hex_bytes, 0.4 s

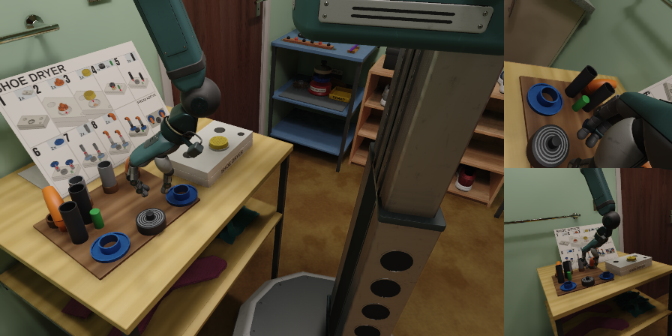R -203 483 580, 0 100 0, -100 0 -6, 25, tips 15 27 125, 24 67 125, 7 67 125. Base. Camera 577, 1 59 81, 100 -2 0

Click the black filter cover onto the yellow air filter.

8E88838C47FF7FB76FBC7800800800800800800800800800800800800
